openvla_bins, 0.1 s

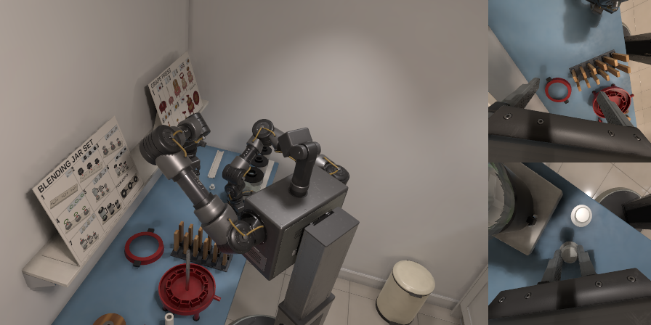R -32 265 1872, 4 74 67, 50 56 -66, 28. L -232 64 1580, -10 80 60, 62 52 -59, 110. Base. Camera 1364, 10 -79 -60

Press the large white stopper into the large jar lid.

129 121 123 128 128 128 0 128 128 128 128 128 128 255 128 128 128
